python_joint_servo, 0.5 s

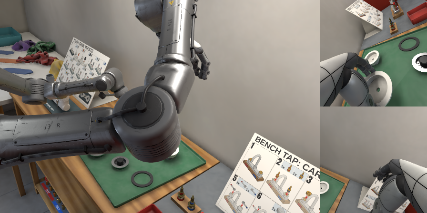R joints 89 54 -48 89 -111 94 -131, 668 -142 489, 0 0 -100, 100 0 0, 104, tips 9 -10 133, 25 112 135, 7 113 135, -11 113 131. L joints 31 37 -28 103 56 -72 -11, 657 193 101, 1 -1 -100, -61 79 -1, 80, tips 11 -2 134, 26 -98 136, 7 -99 135, -11 -46 60. Torso joints 846. Base. Camera 239 -785 843, 42 75 -51, 88 -46 5
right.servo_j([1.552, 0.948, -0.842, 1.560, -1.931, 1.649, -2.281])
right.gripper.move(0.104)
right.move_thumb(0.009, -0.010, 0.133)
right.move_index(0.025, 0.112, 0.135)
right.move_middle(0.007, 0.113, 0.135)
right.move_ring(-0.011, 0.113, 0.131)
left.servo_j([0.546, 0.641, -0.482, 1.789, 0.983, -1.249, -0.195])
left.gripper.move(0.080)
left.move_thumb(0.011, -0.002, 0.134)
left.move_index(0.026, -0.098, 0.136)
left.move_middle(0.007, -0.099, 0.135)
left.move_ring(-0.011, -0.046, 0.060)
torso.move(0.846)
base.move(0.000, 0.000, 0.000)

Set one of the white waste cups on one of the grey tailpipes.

left.servo_j([0.438, 0.793, -0.286, 1.966, 0.938, -1.352, 0.072])
left.gripper.move(0.065)
left.move_thumb(0.011, -0.011, 0.135)
left.move_index(0.026, -0.093, 0.136)
left.move_middle(0.007, -0.095, 0.135)
